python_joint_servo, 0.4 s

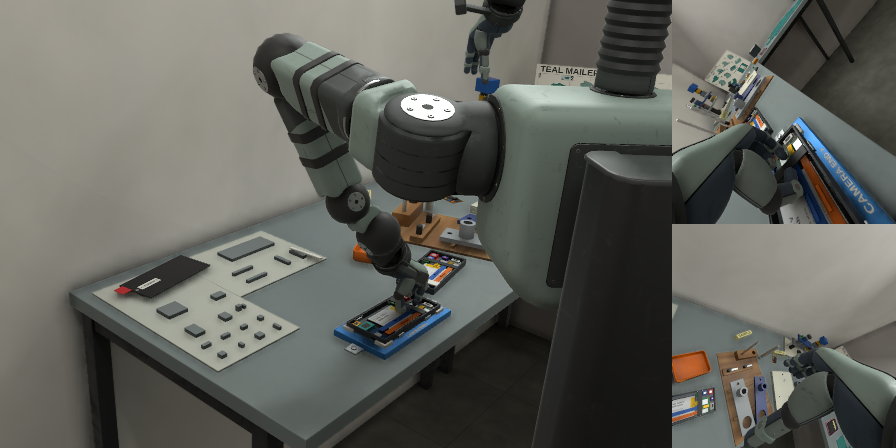R joints 142 -3 57 75 61 -23 -11, 562 12 402, 0 0 -100, 100 0 0, 81, tips 13 -10 103, 18 89 104, 3 90 105, -11 90 102. L joints 105 32 15 125 -17 33 -79, 383 133 20, 2 -3 -100, -74 67 -4, 6, tips 14 -26 90, 15 -52 92, 5 -36 58, -8 -33 53. Torso joints 822. Base. Camera -673 388 618, 92 -10 -38, -9 -99 5
right.servo_j([2.477, -0.048, 1.001, 1.308, 1.065, -0.395, -0.189])
right.gripper.move(0.081)
right.move_thumb(0.013, -0.010, 0.103)
right.move_index(0.018, 0.089, 0.104)
right.move_middle(0.003, 0.090, 0.105)
right.move_ring(-0.011, 0.090, 0.102)
left.servo_j([1.841, 0.551, 0.269, 2.189, -0.291, 0.583, -1.384])
left.gripper.move(0.006)
left.move_thumb(0.014, -0.026, 0.090)
left.move_index(0.015, -0.052, 0.092)
left.move_middle(0.005, -0.036, 0.058)
left.move_ring(-0.008, -0.033, 0.053)
torso.move(0.822)
base.move(0.000, 0.000, 0.000)

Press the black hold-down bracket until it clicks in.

right.servo_j([2.477, -0.048, 1.000, 1.306, 1.066, -0.396, -0.190])
left.servo_j([1.862, 0.569, 0.279, 2.207, -0.264, 0.581, -1.380])
left.move_index(0.014, -0.052, 0.092)
left.move_middle(0.005, -0.036, 0.061)
left.move_ring(-0.008, -0.033, 0.056)
